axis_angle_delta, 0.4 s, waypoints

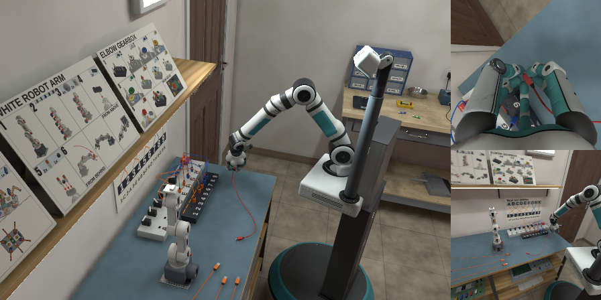R 570 116 84, 21 -37 -91, -24 88 -41, 22, tips 0 -19 144, 14 -5 144, 13 13 145, -14 13 145, -16 -5 144. Base. Camera -298 1647 1289, 44 -72 -53, -84 -55 5

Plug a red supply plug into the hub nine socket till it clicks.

position: 0.0 2.0 1.0; rotation: 0.81 0.08 -0.58 21.1; gripper: 0.7; thumb: 0.0 0.0 0.0; index: 0.0 0.0 0.0; middle: -0.4 0.1 -0.1; ring: 0.4 0.0 -0.1; little: 0.0 0.0 0.0
base: 0.0 0.0 0.0
